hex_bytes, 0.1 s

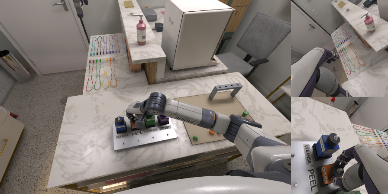R -54 599 338, 0 100 0, -85 0 52, 26, tips 15 25 124, 24 66 125, 6 66 125, -10 41 56, -22 41 51. L -195 129 465, 0 100 0, 20 0 -98, 96, tips 15 12 123, 21 -106 124, 4 -106 125, -13 -107 122, -28 -104 102. Base. Camera 688, 0 77 63, 100 0 0

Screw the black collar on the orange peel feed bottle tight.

7F77F88047F67FDAA1E218008008008008008008008008008008008007FB80C805800800800800800800000800800800800800800800800800800800800800800800800800800
